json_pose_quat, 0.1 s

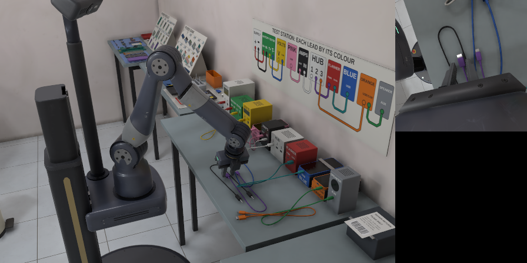R 398 -116 824, 0 42 -91, 100 -2 -1, 25. Base. Camera -89 -1303 1638, 27 85 -45, 95 -32 -4
{"arm": {"position": [0.398, -0.116, 0.824], "rotation": [0.155, -0.697, -0.684, -0.149], "gripper": 0.025}, "base": [0.000, 0.000, 0.000]}

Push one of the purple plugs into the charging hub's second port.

{"arm": {"position": [0.398, -0.116, 0.818], "rotation": [0.154, -0.697, -0.684, -0.149]}}
